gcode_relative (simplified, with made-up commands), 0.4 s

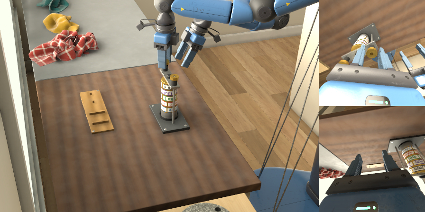R 550 -179 133, 45 3 -89, -6 100 0, 60. L 661 -50 208, 0 0 -100, -61 -79 0, 38. Base. Camera 1118 1408 1028, -24 -80 -55, -96 29 0

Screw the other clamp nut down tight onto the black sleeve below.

T2 G91 G1 X-0.2 Y1.0 Z-0.2 A0.0 B0.0 C-17.7 S0.3
